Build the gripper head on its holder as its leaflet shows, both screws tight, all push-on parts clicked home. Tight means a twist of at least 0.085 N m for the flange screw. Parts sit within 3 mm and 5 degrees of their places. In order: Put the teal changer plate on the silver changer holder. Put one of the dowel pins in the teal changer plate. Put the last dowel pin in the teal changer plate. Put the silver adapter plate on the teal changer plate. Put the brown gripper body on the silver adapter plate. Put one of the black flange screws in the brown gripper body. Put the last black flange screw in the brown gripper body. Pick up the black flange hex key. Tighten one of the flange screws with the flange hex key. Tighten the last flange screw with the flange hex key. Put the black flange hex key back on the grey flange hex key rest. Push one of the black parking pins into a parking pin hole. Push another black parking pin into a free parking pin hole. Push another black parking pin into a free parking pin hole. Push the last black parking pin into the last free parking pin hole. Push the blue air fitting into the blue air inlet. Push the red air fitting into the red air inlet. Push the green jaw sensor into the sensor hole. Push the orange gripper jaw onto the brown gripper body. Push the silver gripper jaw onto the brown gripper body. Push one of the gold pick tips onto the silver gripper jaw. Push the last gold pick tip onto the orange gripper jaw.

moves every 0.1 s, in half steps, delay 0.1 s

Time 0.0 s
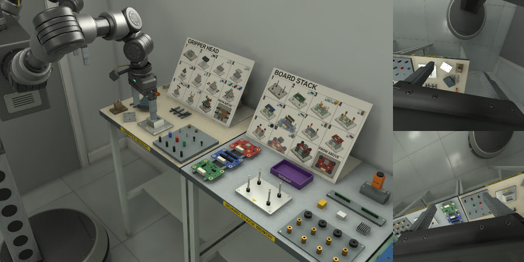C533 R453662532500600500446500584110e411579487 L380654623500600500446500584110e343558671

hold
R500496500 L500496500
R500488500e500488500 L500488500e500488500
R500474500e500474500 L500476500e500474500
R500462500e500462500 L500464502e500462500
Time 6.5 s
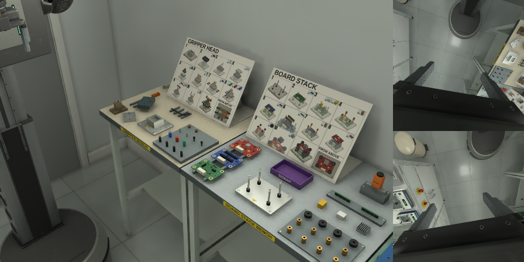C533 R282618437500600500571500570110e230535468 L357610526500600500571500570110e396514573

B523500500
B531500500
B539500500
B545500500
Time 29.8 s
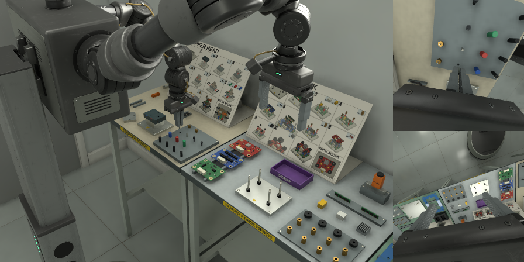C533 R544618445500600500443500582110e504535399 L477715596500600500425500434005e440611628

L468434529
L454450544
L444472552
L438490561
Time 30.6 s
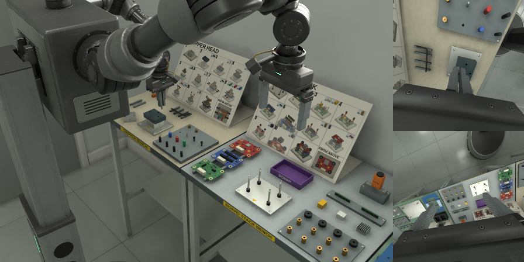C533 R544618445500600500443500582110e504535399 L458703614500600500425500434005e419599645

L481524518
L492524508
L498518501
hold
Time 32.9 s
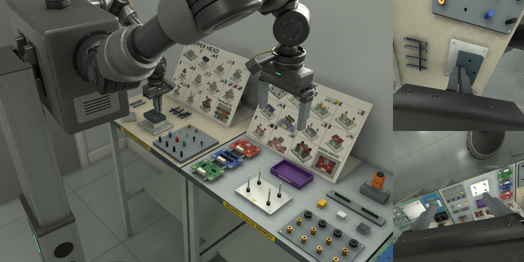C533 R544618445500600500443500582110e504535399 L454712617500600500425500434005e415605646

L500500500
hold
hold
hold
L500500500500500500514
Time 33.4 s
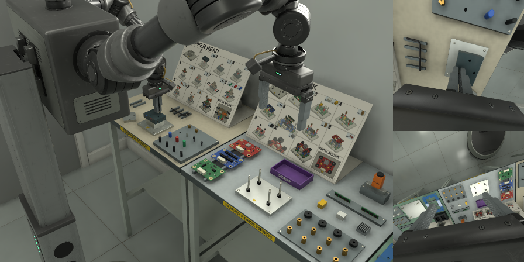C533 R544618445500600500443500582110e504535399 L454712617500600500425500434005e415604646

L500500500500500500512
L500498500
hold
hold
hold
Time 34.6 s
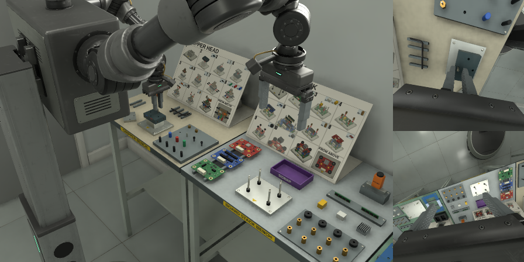C533 R544618445500600500443500582110e504535399 L454707617500600500425500434017e415601647

L546496454
L557508444
L562510439
L568512430
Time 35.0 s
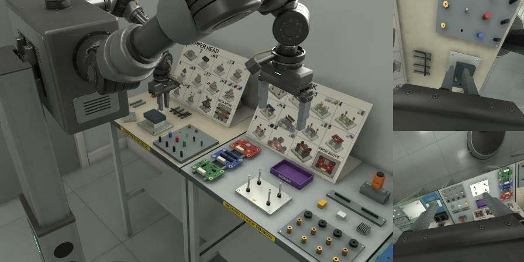C533 R544618445500600500443500582110e504535399 L463705609500600500425500434021e425601642

L574514425
L570512431500500500500
L560514438
L544522455
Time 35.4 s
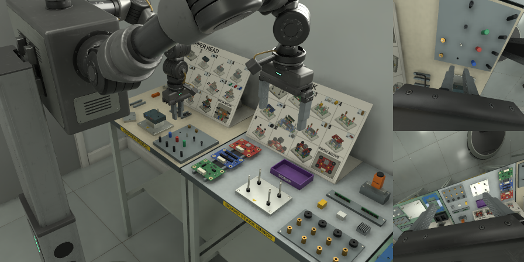C533 R544618445500600500443500582110e504535399 L478708594500600500425500434021e440605629

L533530467
L516530483
L505524495
L500514502
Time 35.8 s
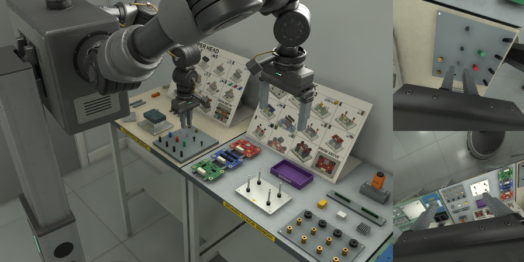C533 R544618445500600500443500582110e504535399 L485713587499600500425500434021e447610621

L500506502500502500500
hold
hold
hold
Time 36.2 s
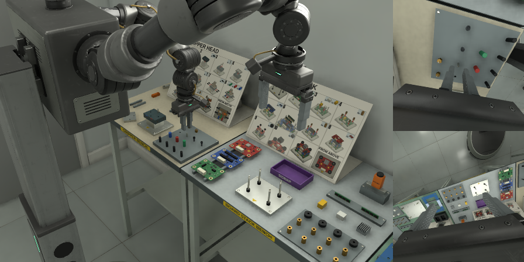C533 R544618445500600500443500582110e504535399 L485715587499600500424500435021e447611620

hold
hold
L500510500
L500522498500498498500
L500534498
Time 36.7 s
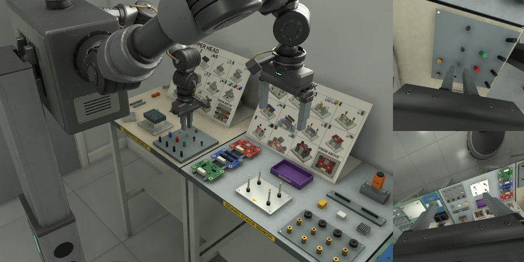C533 R544618445500600500443500582110e504535399 L485715587500600500424500435021e447612620

L500540500
L500532500
L500518500
hold
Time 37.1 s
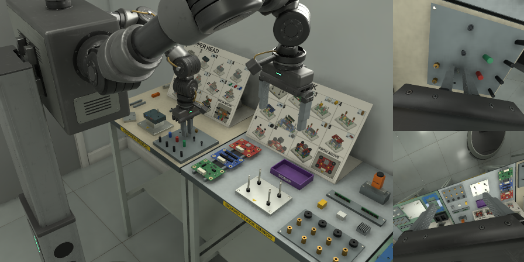C533 R544618445500600500443500582110e504535399 L485723587500600500425500434021e447617618

hold
hold
L500500500500500500479
hold
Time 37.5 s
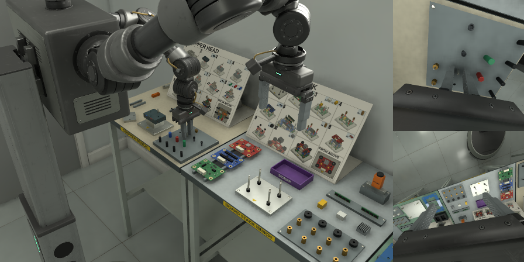C533 R544618445500600500443500582110e504535399 L485724587500600500425500434021e447618618

hold
hold
hold
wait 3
L500494502
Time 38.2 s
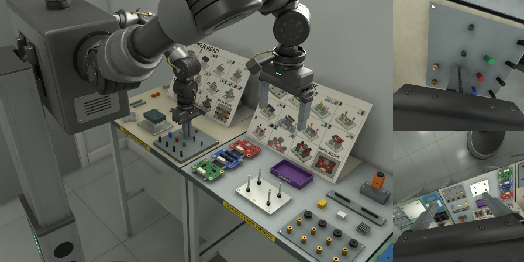C533 R544618445500600500443500582110e504535399 L485724587500600500425500434005e447618618

L500486502
L500474500e502476507
L498466500
L493454502500498500500
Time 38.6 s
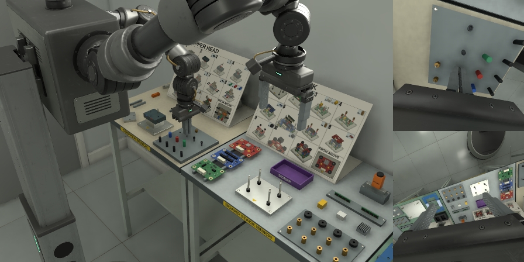C533 R544618445500600500443500582110e504535399 L485720587500600500425500434005e447615618

L487444509500494500500
L473436518500486500500
L454438528500476502500
L439452539500472502500
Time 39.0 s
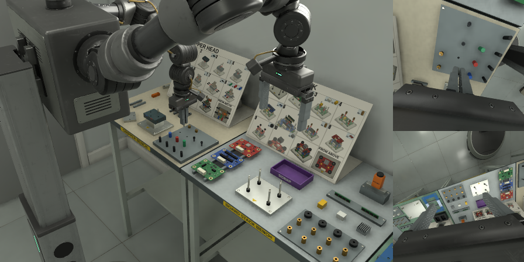C533 R544618445500600500443500582110e504535399 L481708589501600501430501429005e445608624

L430470545500472502500
L423488547500472500500
L420496549500472500500
L417500552500472502500
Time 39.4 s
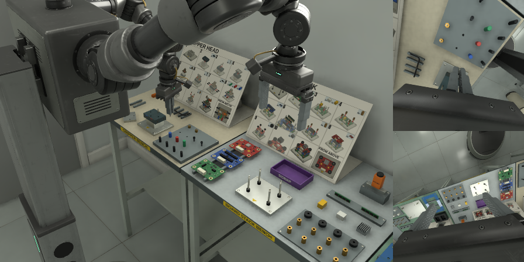C533 R544618445500600500443500582110e504535399 L466702599501600501446501416005e433603636

L417500552500472502500e420492551
L428502544500474500500
L444504534500478500500
L461514524500486500500
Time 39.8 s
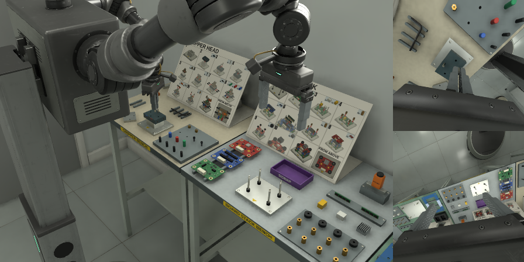C533 R544618445500600500443500582110e504535399 L451703608500600500463500407005e417602646

L476524515500492500500
L488524507
L497516503
L500508500
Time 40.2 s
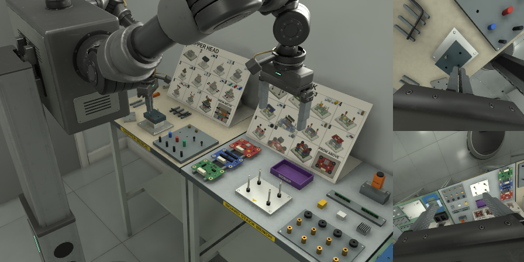C533 R544618445500600500443500582110e504535399 L446707611500600500468500405005e410605648

L500504500
hold
L500500500
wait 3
L500500500
L500504500
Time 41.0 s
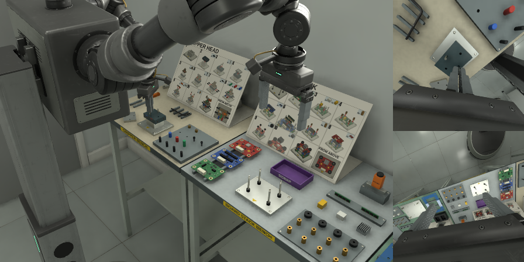C533 R544618445500600500443500582110e504535399 L447708611500600500468500405005e410606648

L500506500
L500508500
L500510500
L500512500
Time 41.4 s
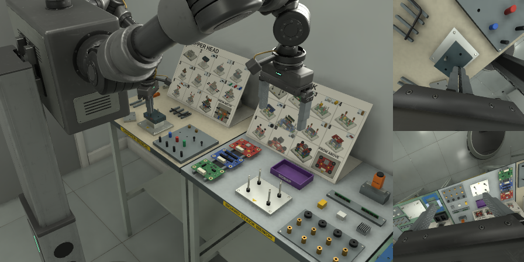C533 R544618445500600500443500582110e504535399 L447709611500600500468500405005e410607648

L500510500
L500512500
L500512500
L500510500
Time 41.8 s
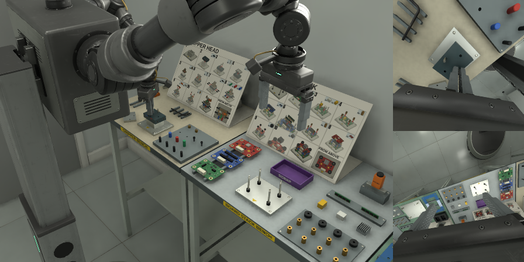C533 R544618445500600500443500582110e504535399 L447711611500600500468500405005e411608647

L500508500
L500500500
hold
hold
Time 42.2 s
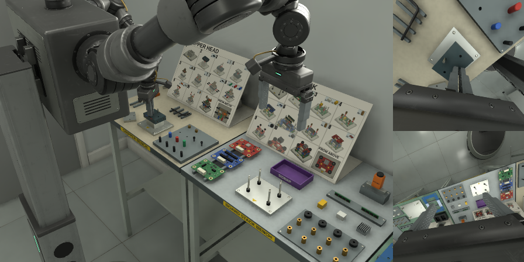C533 R544618445500600500443500582110e504535399 L447712611500600500468501405005e411609647

hold
hold
hold
L500500500500500502514
L500500500500500502512
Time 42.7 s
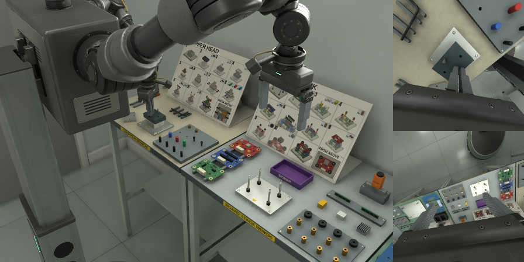C533 R544618445500600500443500582110e504535399 L447712611500600500468500405005e411609647

L500498500
hold
hold
hold
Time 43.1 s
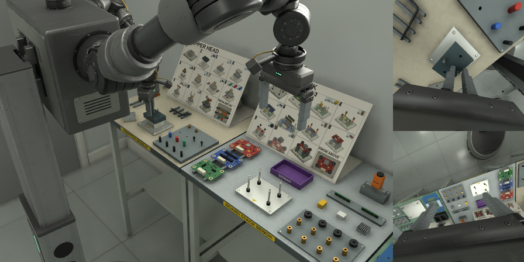C533 R544618445500600500443500582110e504535399 L447712611499600500468500405017e411609647

hold
hold
L500484500
L498468501500498500509
L485458511500492500500
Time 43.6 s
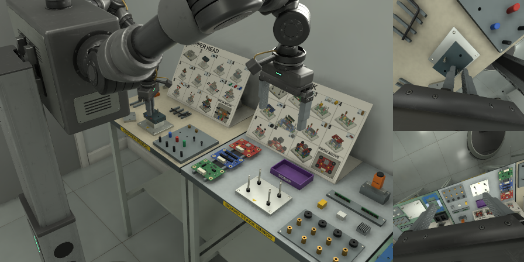C533 R544618445500600500443500582110e504535399 L447710611500600500468500405017e411608647

L467462525500484500523
L444474544500474500500
L424492560500468500522
L418508567500464500500
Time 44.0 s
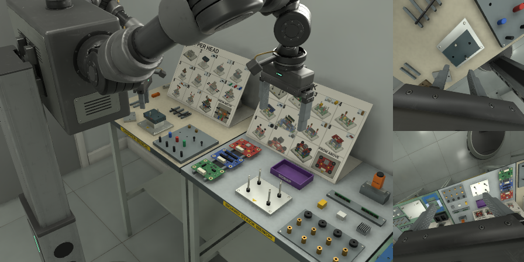C533 R544618445500600500443500582110e504535399 L439703617500600500481500402051e402603651

L423520564500464500522
L436544552500464500500e420516507
L451566540500466500512e451524500
L467576527500472500500
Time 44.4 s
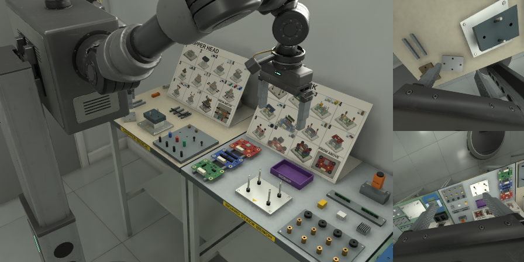C533 R543618445500600500443500582110e504535399 L424710629500600500507500400087e382604655

L479574518500480498500
L490554508502490499500
L496532501
L500512498500500500500
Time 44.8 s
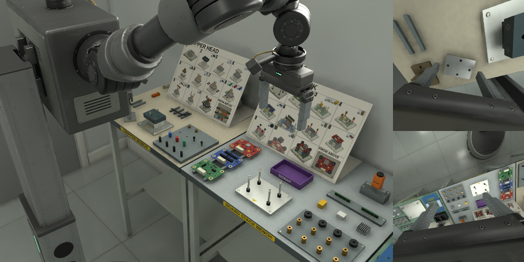C533 R544618445500600500443500582110e504535399 L420722633500600500520500402088e379611654

hold
L500500500
hold
hold
